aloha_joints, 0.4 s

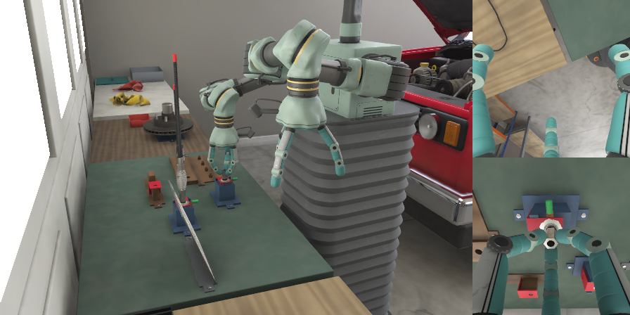R joints 67 22 -74 111 -155 130 162, 428 -54 105, 0 0 -100, 57 82 1, 15, tips 0 -16 146, 13 7 147, -14 8 147. L joints 100 -11 79 97 -56 -127 47, 444 443 303, 0 0 -100, 0 -100 0, 142, tips 0 82 147, 71 -41 147, -71 -41 147. Torso joints 450. Base. Camera 840 1120 617, -34 -87 -35, -93 36 0
[1.738, -0.200, 1.380, 1.696, -0.980, -2.210, 0.821, 1.00, 0.000, 0.082, 0.147, 0.071, -0.041, 0.147, -0.071, -0.041, 0.147, 1.175, 0.376, -1.299, 1.937, -2.703, 2.261, 2.828, 0.11, 0.000, -0.016, 0.146, 0.013, 0.007, 0.147, -0.014, 0.008, 0.147, 0.450, 0.000, 0.000, 0.000]

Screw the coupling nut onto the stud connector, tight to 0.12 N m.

[1.738, -0.199, 1.380, 1.696, -0.980, -2.210, 0.822, 1.00, 0.000, 0.082, 0.147, 0.071, -0.041, 0.147, -0.071, -0.041, 0.147, 1.296, 0.398, -1.456, 1.932, -2.493, 2.039, 2.099, 0.13, 0.000, -0.017, 0.145, 0.015, 0.008, 0.146, -0.015, 0.008, 0.147, 0.450, 0.000, 0.000, 0.000]
